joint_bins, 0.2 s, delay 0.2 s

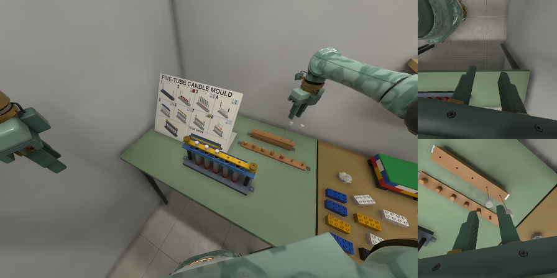R joints 94 58 -90 66 124 -108 36, 537 -484 1000, -2 -1 -100, 11 -99 1, 28. L joints 97 64 -70 124 154 -137 -120, 379 283 1118, 0 1 -100, 80 59 0, 35. Torso joints 344. Base. Camera 141 -17 1379, 66 -14 -74, -21 -98 0

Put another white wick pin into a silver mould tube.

128 128 128 128 128 128 128 66 128 128 128 128 128 128 128 81 128 128 128 128
